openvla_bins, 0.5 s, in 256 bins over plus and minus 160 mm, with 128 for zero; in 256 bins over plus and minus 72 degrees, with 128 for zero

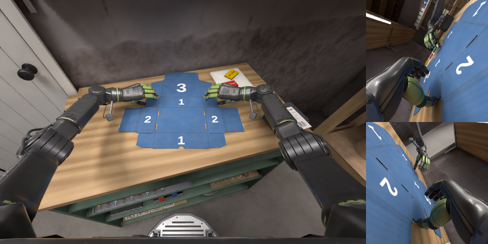R 147 -107 751, -49 15 86, -85 -31 -43, 61, tips 12 6 124, 21 82 125, 4 82 125, -12 83 122, -28 84 110. L -163 -105 750, 48 12 87, -85 32 42, 61, tips 13 -6 124, 21 -82 125, 4 -82 125, -12 -82 122, -28 -85 109. Base. Head 0 52. Camera 559, 0 -62 -79

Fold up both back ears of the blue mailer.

123 116 114 127 133 126 125 130 133 128 128 128 128 128 128 128 128 128 128 128 128 128 132 116 113 127 123 129 125 129 123 128 128 128 128 128 128 128 128 128 128 128 128 128 128 128 128 128 128
